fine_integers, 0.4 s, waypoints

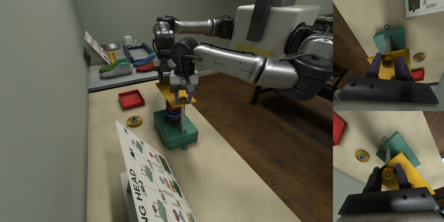R 563 -91 248, 0 0 -100, -73 68 0, 36. L 596 86 249, 0 0 -100, 80 -60 0, 36. Base. Camera 907 492 572, -40 -69 -60, -85 52 -4
56275,-9115,24834,12588,-28770,7,3639,59557,8558,24907,28110,14024,-53,3572,0,0,0

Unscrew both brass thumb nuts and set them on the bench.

56299,-9132,24850,2949,-31276,50,39,59543,8547,24914,31070,4499,26,0,2,13,0
